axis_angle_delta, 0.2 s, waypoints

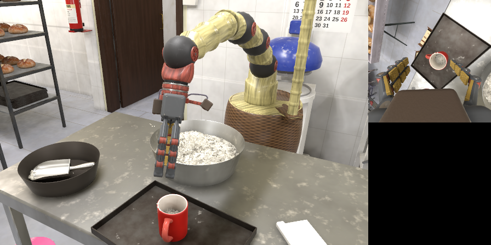R 680 655 1145, 24 31 -92, -22 -90 -36, 116. Camera 808 1249 1550, -26 -87 -42, -96 29 -1

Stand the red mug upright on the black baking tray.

position: 1.2 0.8 0.2; rotation: 0.26 0.19 -0.95 15.3
